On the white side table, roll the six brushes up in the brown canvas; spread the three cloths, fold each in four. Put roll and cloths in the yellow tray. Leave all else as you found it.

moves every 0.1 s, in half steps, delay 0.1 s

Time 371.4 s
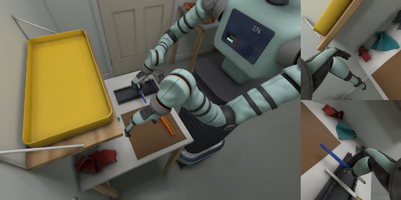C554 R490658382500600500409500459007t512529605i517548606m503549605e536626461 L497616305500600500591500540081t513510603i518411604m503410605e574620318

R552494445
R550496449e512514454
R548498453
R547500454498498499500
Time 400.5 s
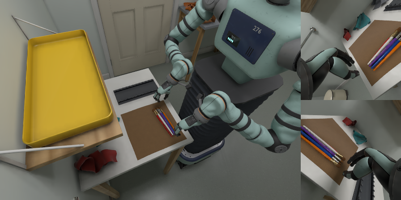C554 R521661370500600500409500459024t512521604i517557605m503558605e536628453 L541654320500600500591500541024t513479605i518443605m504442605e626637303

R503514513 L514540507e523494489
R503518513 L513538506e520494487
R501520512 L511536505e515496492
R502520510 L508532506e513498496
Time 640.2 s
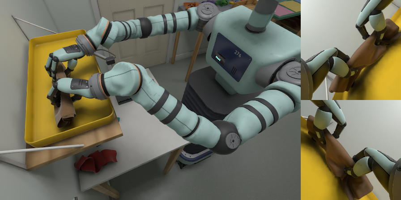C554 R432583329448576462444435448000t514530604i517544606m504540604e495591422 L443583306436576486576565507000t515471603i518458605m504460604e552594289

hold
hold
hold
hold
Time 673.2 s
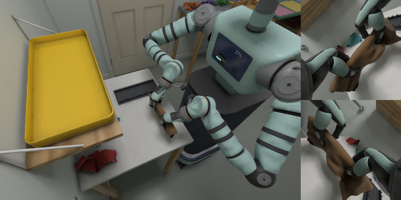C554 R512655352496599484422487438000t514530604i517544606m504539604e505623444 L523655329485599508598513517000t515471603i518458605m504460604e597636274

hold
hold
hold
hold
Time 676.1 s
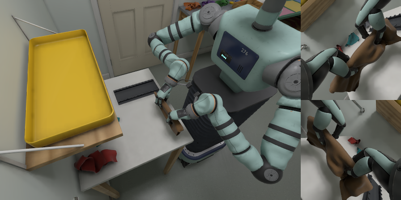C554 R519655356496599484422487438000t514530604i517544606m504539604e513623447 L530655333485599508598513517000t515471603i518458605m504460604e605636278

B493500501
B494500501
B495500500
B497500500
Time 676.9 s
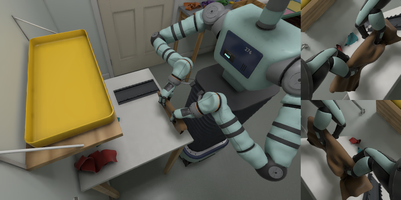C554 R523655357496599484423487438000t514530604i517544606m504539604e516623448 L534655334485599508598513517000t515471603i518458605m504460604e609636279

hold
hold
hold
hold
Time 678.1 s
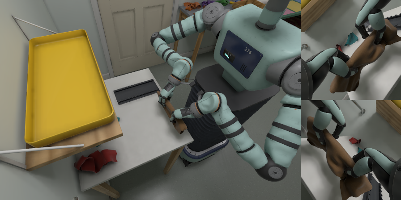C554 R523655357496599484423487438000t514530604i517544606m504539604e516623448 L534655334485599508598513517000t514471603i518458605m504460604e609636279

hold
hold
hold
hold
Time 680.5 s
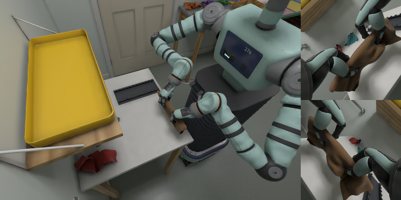C554 R523655357496599484422487438000t514530604i517544606m504539604e516623448 L534655334485599508598513517000t514471603i518458605m504460604e609636279

hold
hold
hold
hold
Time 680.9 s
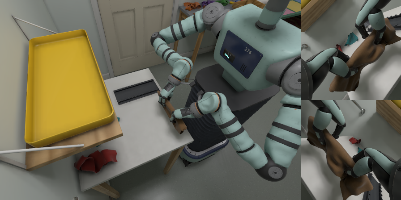C554 R523655357496599484422487438000t514530604i517544606m504539604e516623448 L534655334485599508598513517000t514471603i518458605m504460604e609636279

hold
hold
R504498502 L503498504
R504502504 L504502504
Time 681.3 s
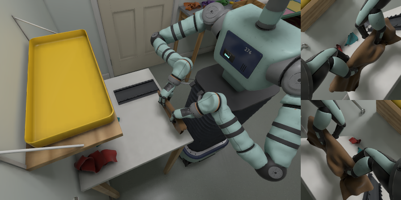C554 R523655357496599484422487438000t514530604i517544606m504539604e516623448 L534655334485599508598513517000t514471603i518458605m504460604e609636279

R506504505 L506504505
R508504506 L507506508
R507504508 L507506508
R505506507 L505504507
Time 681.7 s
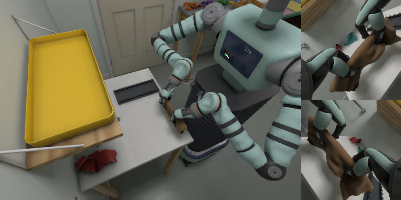C554 R524657358496599484422487438000t514530604i517544606m504539604e517624449 L535657335485599508598513517000t514471603i518458605m504460604e610637280

R506506505 L505506507
R506506505 L505506507
R506506505 L506506505
R506504505 L506506505
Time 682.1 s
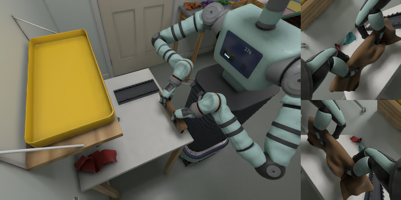C554 R525659359496599484422487438000t514530604i517544606m504539604e518625451 L536658337485599508598513517000t514471603i518458605m504460604e610638281

R506506505 L505506507
R505508507 L504506506
R504506506 L504506504
R504506504 L504508504
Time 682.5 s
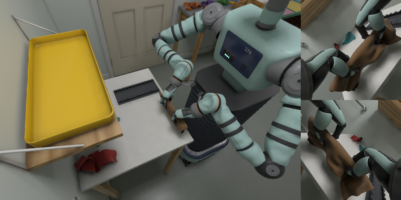C554 R526661360496599484422487438000t514530604i517544606m504539604e519627452 L537660338485599508598513517000t514471603i518458605m504460604e611640282

R503506504 L503508504
R501506503500500500500 L501508503
R499508502501500498500 L499508502501500498500
R500508500 L497508501
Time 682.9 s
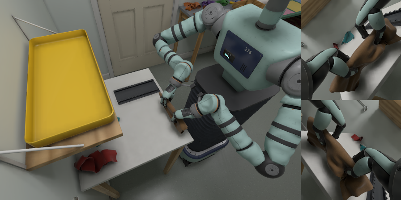C554 R526663361496599484422487438000t514530604i517544606m504539604e519627453 L537663338485599508598513517000t514471603i518458605m504460604e612640283

R498508499502500496500 L497506501502500496500
R497508501502500496500 L498506499503500495500
R496506500500500496500 L496506498
R496506498501500494500 L496506500502502496500
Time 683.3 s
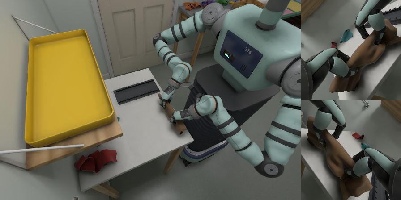C554 R525665361499599485422489438000t514530604i517544606m504539604e520628453 L536665338488599509598510518000t514471603i518458605m504460604e612641283

R496504498503500495500 L496506500503502495500
R495504497502500496500 L495504497503500495500
R493504496502500496500 L493504496503500495500
R493502496502498496500 L491504496502500496500
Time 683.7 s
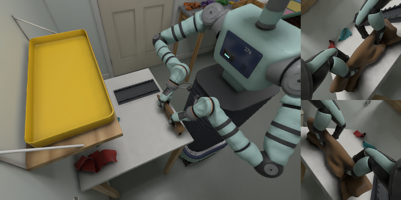C554 R524667360502599486421493439000t514530604i517544606m504539604e519627453 L535667338492599511598506517000t514471603i518458605m504460604e611640283

R493502496502498496500e491486496 L493502496502500496500
R492502498503500495500 L492500498502500496500
R492500498 L491500496502500496500
R491500496502500496500 L491500496502500496500
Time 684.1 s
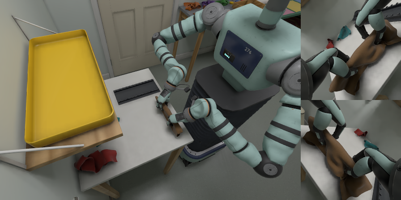C554 R522669360506599488421497438000t514530604i517544606m504539604e518625452 L533669337495599512598503518000t514471603i518458605m504460604e609639283

R491500496502500496500 L491500496502500496500
R493500496500500496500 L493500496502500496500
R493500496500500496500 L493500496502500496500
R490500497502498496500 L492502498502500496500
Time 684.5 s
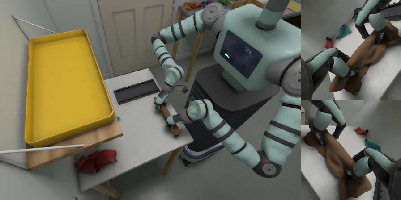C554 R520669358509599489421501439000t514530604i517544606m504539604e517624451 L530669336498599514598500518000t514471603i518458605m504460604e607638282

R493500496502498496500 L492500498502500496500
R496498498501500498500 L495498497
hold
hold
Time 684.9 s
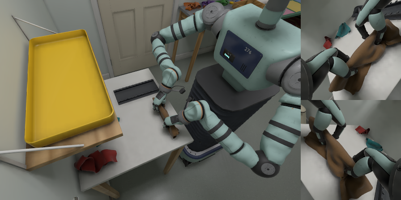C554 R518670358512599490421503438000t514530604i517544606m504539604e517623450 L529670335500599515598497518000t514471603i518458605m504460604e606638282

R502496501
hold
hold
hold
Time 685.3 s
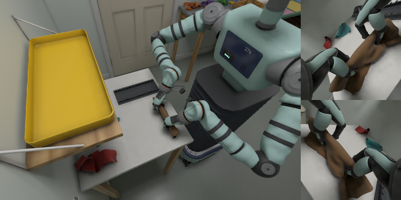C554 R518670358512599490421503438000t514530604i517544606m504539604e517623450 L529670335500599515598497518000t514471603i518458605m504460604e606638282

R500498500502500496500 L500498500502502496500
R498498499504500493500t500506498i500496498m500502500 L498498499504502493500t499495499i499502499m499498501
R496500498504500491500t499499500i500504500m500510501 L496498498504500491500t499501500i499494500m499491501
R495500497505500489500t499494501i500511500m500514501 L495500497504500488500t498505501i500487500m499486501
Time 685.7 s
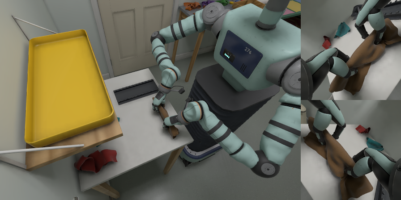C554 R518670358514599492421506438000t514530604i517544605m504540604e516623449 L528670335503599516598494517000t514471603i518458605m504459604e605637282

R496498498504500491500t499492501i500512500m500514501 L496498498503500490500t499507501i500487500m500487501
R498498499501500494500t499497501i500506500m500505501 L498498499503500495500t499502501i500494500m500495500
Rt500495500i500506499m500505500 L500498500502500496500t500505500i500494500m500494500
Rt500491500i500509500m500509500 Lt500509500i500491500m500491500
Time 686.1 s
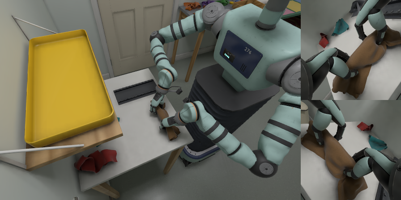C554 R517671357521598494422513439017t513525604i518555605m504554605e515621448 L527671334510598519598487517018t513476604i518446605m503446605e603636282

Rt500486500i500514500m500515500 Lt500514500i500486500m500485500
Rt500483500i500516500m500517500 Lt500517500i500483500m500483500
Rt500481500i500517500m500518500 Lt500519500i500482500m500482500
Rt500483500i500516500m500516500 Lt500516500i500484500m500484500
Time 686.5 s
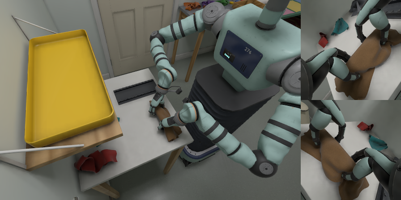C554 R517671357521598494422513439042t513513605i518567605m504567605e515621448 L527671334511598519598486517043t513488604i518433605m503432605e602635282

Lt500511500
Li500496500
Ri500501500
hold
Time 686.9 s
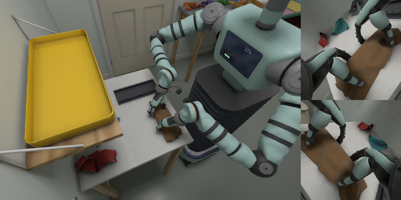C554 R517671357521598494422513439074t513496605i518583605m504583605e515621448 L527671334510598519598486517075t513504605i518417605m503417605e602635282

hold
hold
hold
hold
L502498501
hold
hold
R502498501
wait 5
R502496501 L502496501
R501490503 L502490501
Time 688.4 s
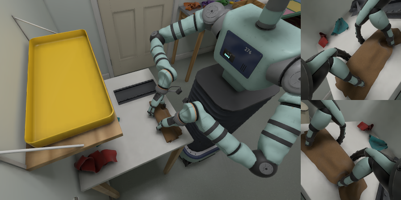C554 R517671357521598494422513439075t513495605i518583605m504583605e515621448 L527671334511598519598486517075t513505605i518417605m503417605e602636282

R499480502 L501482498
R497470501 L500470496
R496464503 L500462496
R496462503 L500462496
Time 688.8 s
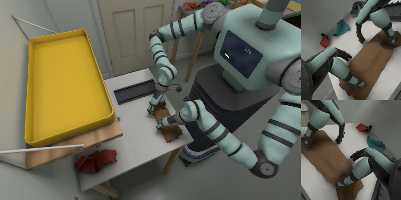C554 R516666357521598494422513439075t513495605i518583605m504583605e514619448 L527666334510598519598486517075t513505605i518417605m503417605e601634281

R496464504502500501500t500502500i500498500m500497500 L501464494t500498500i500502500m500503500
R494468508501502503500t500505500i500495500m500495500 L500468491499498502500t500495500i500505500m500505500
R491472513502506505500 L502472487496494504500m500505500
R488474519502510510500t500504500i500496500m500495500 L504474482490490506500t500496500i500504500m500505500
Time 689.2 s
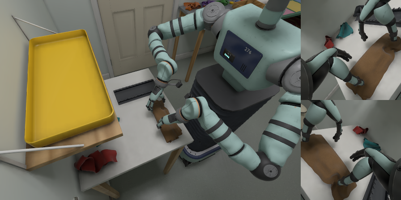C554 R514659359519598494421512440068t513499605i518580606m504580605e512615449 L527660332509598519597487519069t513501605i518421606m503420605e600630279

R486474524502512514500t500501500i501500500m500499500 L504474478487488509500t500499500i499500500m500501500
R484474528502514519500t500505500i500497500m500498500 L506474474486486511500t500495500i500503500m500502500
R483476530503516521500t500501500i500498500 L509476473483484512500t500499500i500502500e501488489
R486480529504518520500t500502500 L508480475483482512500t500498500i500501500
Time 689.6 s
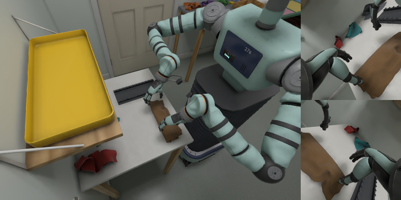C554 R510654364507600494415503448062t513502605i518577605m504577605e511612452 L527654326501600509596497529062t513498605i517423605m503423605e600628277

R487482527503516517500t500507500i500496500m500496500 L507482477484484510500t500494500i500504500m500504500
R487486522502512514500t500502500i500499500m500499500 L507486481487488507500t500498500i500501500m500501500
R491490518503510513500t500499500 L505490485490490506500t500501500
Ri500502500 L504494493i500498500
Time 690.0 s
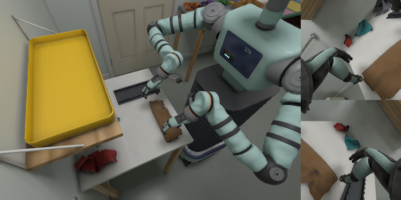C554 R506651369494600496410493458055t513506605i518574605m504574605e511610454 L528651321493600498592507539056t513494605i517426605m503425605e601627276

R501496503501502503500 L503496499
hold
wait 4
R504498500
hold
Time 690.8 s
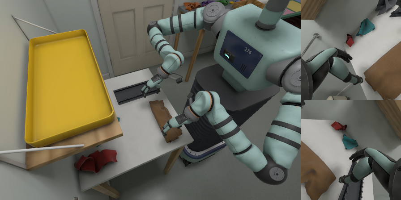C554 R506651370492600496409491459059t513503605i518576605m504575605e511611454 L529651320492600497591508540060t513497605i518424606m503425605e601627276

R502498501
hold
hold
R516500508498496504500t500494500i500506500m500507500 L516500508497504505500t500506500i500494500m500493500
R532502516496490509500t500492500i500507500m500508500e506506519 L530502515495508511500t500508500i500493500m500492500
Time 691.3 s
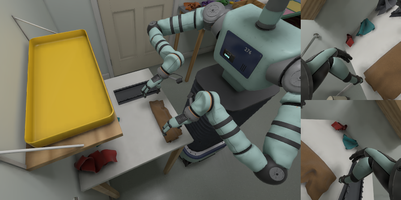C554 R507651370492600496409491459060t513503605i518576606m504575605e511611454 L529651320492600496591509540060t513497605i518424606m503425605e601627276

R546504521491486513500i500506500e511512528 L542506523495512515500
R550510525489484517500e517520533 L549510527496516518500
R552514526488482519500 L552514526495520520500i500499500
R550516525488480519500 L552516526494520521500
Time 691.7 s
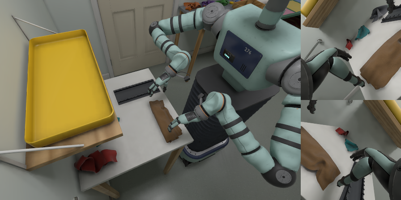C554 R516653375481597488416478450075t513495605i518583606m504583605e514614460 L538653325479598494593522530075t513505605i518417605m503417605e609630274

R545518522488480519500 L545518522494520521500
R537520521488480519500 L538520517494520521500e547486481
R526522515487480518500 L530524511496518522500
R518526513485480517500 L523528507497520523500
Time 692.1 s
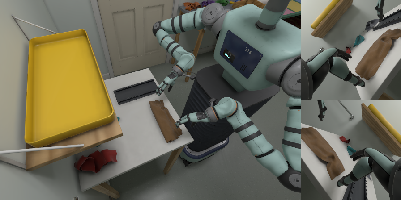C554 R524658379470592475429461441075t513495605i518583606m504583605e519618468 L547658329462592494591539514076t513505605i518417606m503417605e621630271

R513532513482480518500e513492531 L521532504499522524500
R512536513480480517500 L520536501501522525500
R510538512481480515500 L518538500501520525500
R510538512484480514500 L515540501500518522500
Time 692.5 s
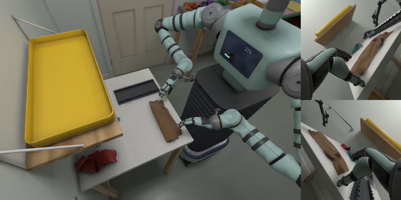C554 R527665381464583459444445438075t513495605i518583606m504583605e522617476 L550665330445584500584555500076t513505605i518417606m503417605e631626268

R506536510487484512500 L513536500500514518500
R504532506490490506500 L509530500501510512500e508504502
R501526503 L503526499e496504503
R498522499 L498524499
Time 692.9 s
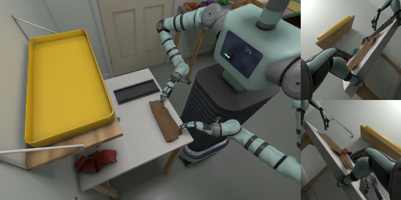C554 R528674382463577448455436438075t513495605i518583606m504583605e525620479 L552674330436577506576564492076t513505605i518417606m503417605e636627268

R496520498 L496520498
R495518497e496508489 L495518497
R495512497e495504488 L495512497
R496508498 L495508497
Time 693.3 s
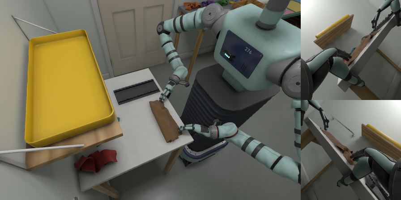C554 R527678382463577448455436438075t513495605i518583606m504583605e526622477 L551679330436577506576564492076t513505605i518417606m503417605e636629270

hold
R500498500
hold
hold
hold
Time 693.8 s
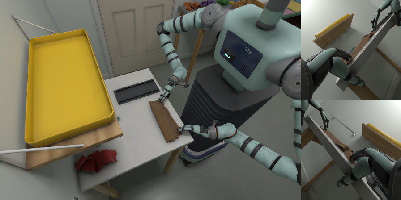C554 R526679382463577448455436438075t513495605i518583606m504583605e525622476 L550679329436577506576564492076t513505605i518417606m503417605e635629270

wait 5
R502498501
L502498501
R502500501 L502500501
hold
R502500501
R502500501
R502500501 L502498501
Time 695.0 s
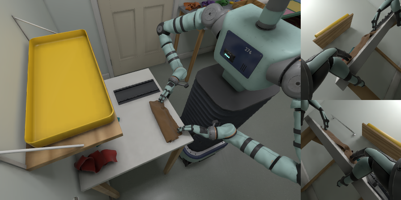C554 R526680382463577448455436438075t513495605i518583606m504583605e526622476 L550680329436577506576564492076t513505605i518417606m503417605e635629270

R502502501
hold
hold
L500498500
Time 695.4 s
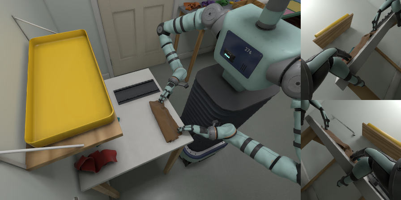C554 R526681382463577448455436438075t513495605i518583606m504583605e526623476 L551680329436577506576564492076t513505605i518417606m503417605e635629270

R504498502 L504498502
R509500504499500502500 L509498504
R513500506 L513498506
R514500507 L514498507
R516500508 L517500506500502500500
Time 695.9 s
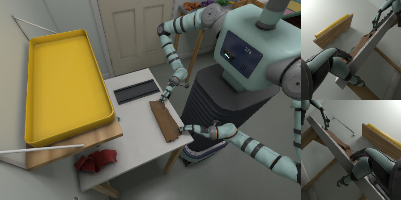C554 R528681382462576448455436438075t513495605i518583606m504583605e527624477 L552680330436577506576564492076t513505605i518417606m503417605e636630270

R520502510 L517500506
R521502508 L518500509
R521502508 L518500509
R518502509 L516498508
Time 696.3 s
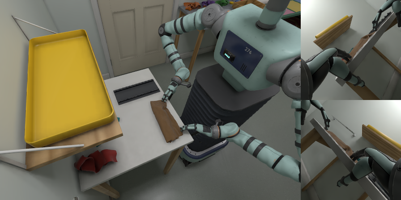C554 R531682384462576448455435438076t513495605i518584605m504584605e529625478 L555681332436577507576564492076t513505605i518417606m503417605e639630271

R518500509m500498500 L517500506
R516500508i500497500m500497500 L515500505501500503500
R513500506 L513500506
R511502505i500496501 L511500505500500500500
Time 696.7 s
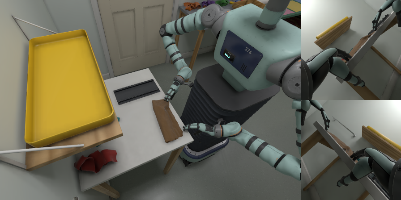C554 R535682386462576448455435438077t513495605i518585605m504585605e531627479 L559681333436576507576565492076t513505605i518417606m503417605e641631271

R507500504m500496501 L507500504
R505500503 L504500502
Ri500495501 L502500501
Rm500495501 L502500501
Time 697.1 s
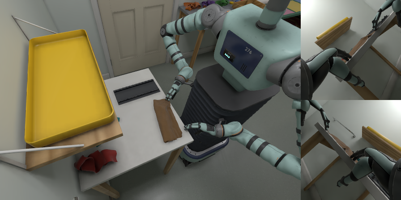C554 R537682386462576447455435438077t513495605i518585605m503585605e531627480 L560682334436576507576565492076t513505605i518417605m503417605e642631272

Ri500495501
Ri500495501m500494500 Li500501500
Ri500494501
Li500502500
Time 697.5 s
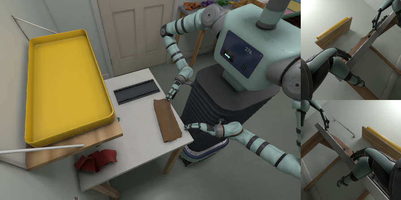C554 R537682386462576447455435439076t513495605i518584605m503584605e531627480 L560682334436576507576565492077t513505605i518416605m503416605e642631272

Lm501501500
Rm500495501 Lm501502500
hold
hold
L500490500m500502501
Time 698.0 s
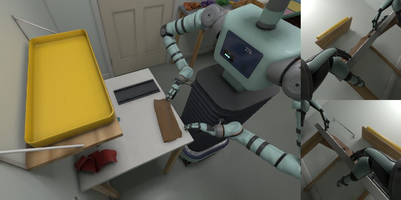C554 R537682386462576447455435439076t513495605i518584605m503584605e531627480 L560682334436576507576565492076t513505605i518416605m504416605e642631272

L498480499i500502501
Ri500494502 L496478498i500501500m500500501
Rm500494501 L494478499i500499500m500499500
L487484496i500499500
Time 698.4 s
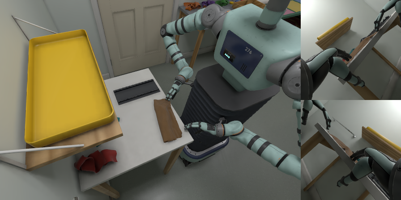C554 R537682386462576447456435439076t513495605i518584605m503584605e532627480 L560678333436576507576564492075t513505605i518418606m504418606e642630271

L479494492
Ri500494501m501495500 L470498488
R500502500503500499500 L465498485
Ri500494500 L469498487e474494494
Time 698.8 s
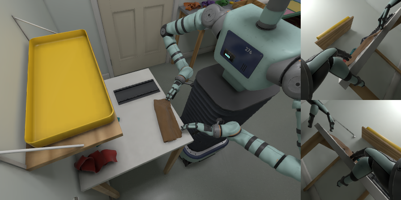C554 R537682386462576447456435439075t513495605i518583606m503583605e532627480 L554677331436576507576565492076t513505605i518417606m504417606e639629270

Rm500495500 L477498488
R499504502 L486500493
Rm500496500 L495504497
L498510499
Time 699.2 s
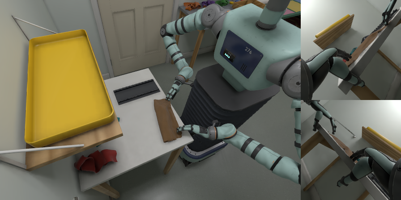C554 R537682386462576447456435438075t513495605i518583605m504582605e531627480 L549678329436576507576565492076t513505605i518417606m504417606e635628269

L500512500
L500510500
L500508500
hold
